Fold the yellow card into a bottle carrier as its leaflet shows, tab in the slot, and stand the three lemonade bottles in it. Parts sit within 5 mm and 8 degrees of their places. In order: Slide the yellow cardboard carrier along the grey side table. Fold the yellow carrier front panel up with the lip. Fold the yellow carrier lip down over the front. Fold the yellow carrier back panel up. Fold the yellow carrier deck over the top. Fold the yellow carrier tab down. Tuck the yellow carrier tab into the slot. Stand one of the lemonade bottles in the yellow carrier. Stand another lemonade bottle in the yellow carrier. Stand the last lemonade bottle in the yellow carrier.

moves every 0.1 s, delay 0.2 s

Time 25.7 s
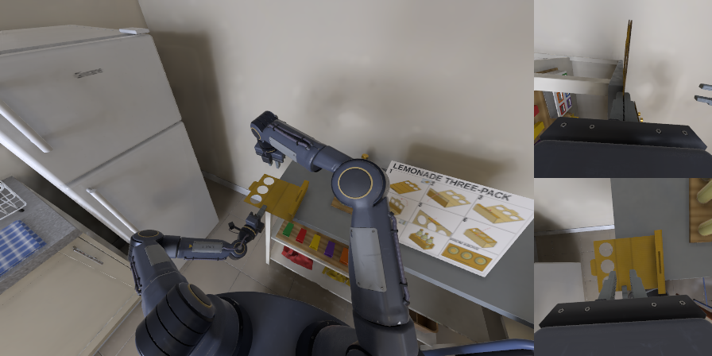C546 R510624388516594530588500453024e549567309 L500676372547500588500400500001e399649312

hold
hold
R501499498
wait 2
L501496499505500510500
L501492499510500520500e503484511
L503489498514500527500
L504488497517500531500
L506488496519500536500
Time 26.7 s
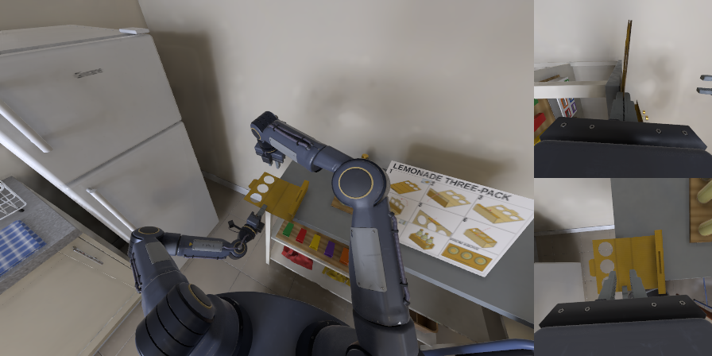C546 R510624388516594530588500453024e549567309 L500674372547500588510401495001e400645315

L509488495521500540500
L511489494522500543500
L513491493523500544500
L514494492523500545500
L515497491523500545500e536475522
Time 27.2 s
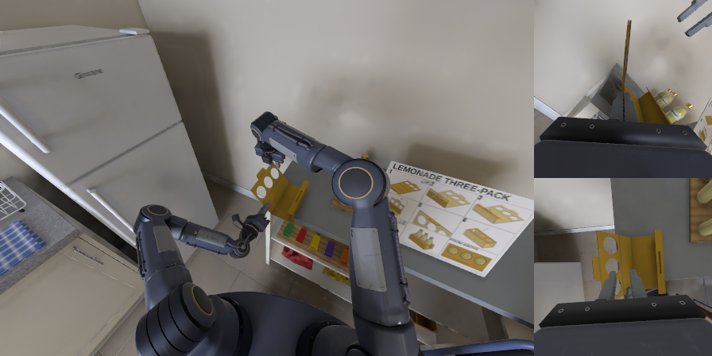C546 R510625388516594530588500453024e549567309 L503668371547500588570439463001e408630327

L515501491522500544500e538480519
L515504492521500542500e538485516
L513506493520500538500e536488513
R501499499 L511507494517500534500e535487511
Re502502502 L509508495514500529500e530490508
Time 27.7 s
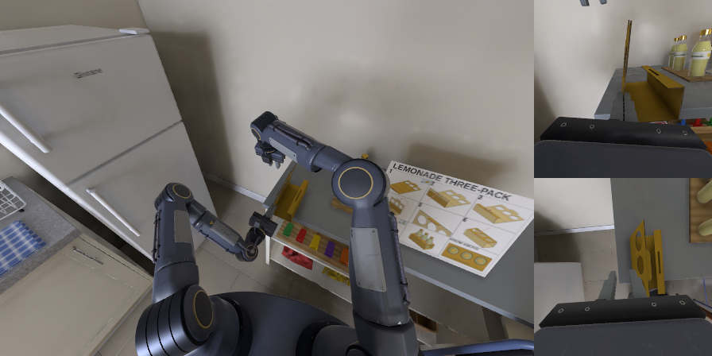C546 R510625388516594530588500453024e549567309 L511665366547500588586526455001e427617339

L507507496511501522500
L501502499500501502500
L494496502488500480500
L489495505481500465500
L486495506476500457500
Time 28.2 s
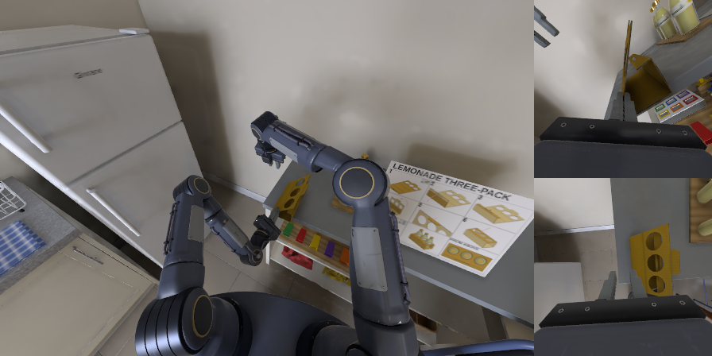C546 R510625388516594530588500453024e549567309 L514668365547499588567566465001e439613342

L485499507475500455500
L485502506475500456500
L487504505478500461500
L490505504482500469539
L494504501489500482500
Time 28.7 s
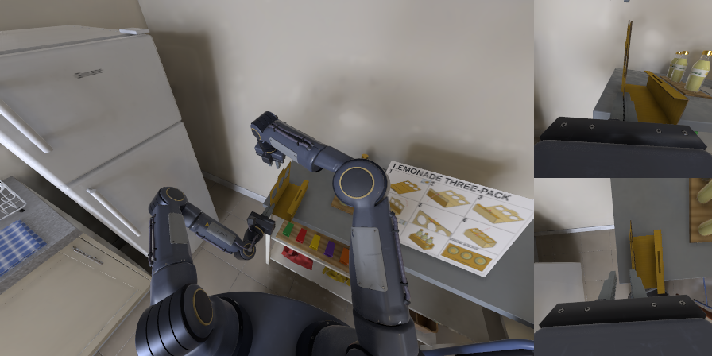C546 R510625388516594530588500453024e550567309 L507665369547499588587487453001e418621335

L498503499495500494500
L500502498498500499500
hold
hold
hold
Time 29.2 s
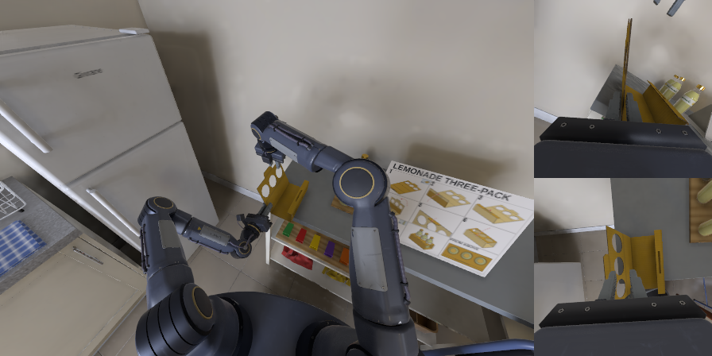C546 R510625388516594530588500453024e550567309 L504667370547500588579455458018e411626330

hold
hold
hold
L495486503
L490472507e487473494
L488467508e484469491
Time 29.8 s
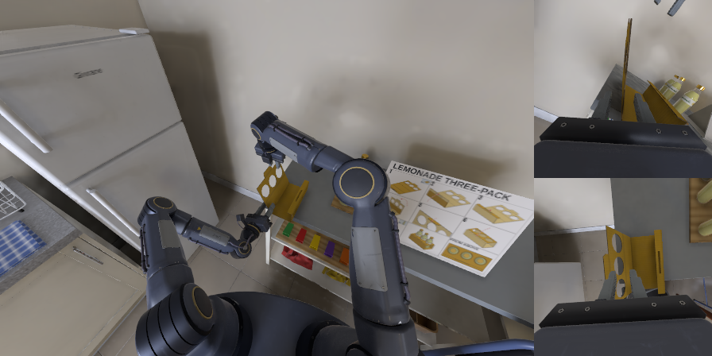C546 R510625388516594530588500453024e550567309 L504666370547500588579455458039e411626330

L487468507
L487468508
L489470507
L494481504
L498493500
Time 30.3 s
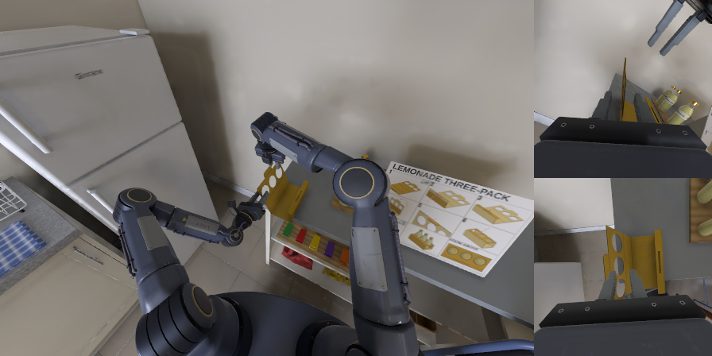C546 R510625388516594530588500453024e550567309 L497650375547500588579455458039e404610325

hold
L501499499500500500460
hold
hold
hold
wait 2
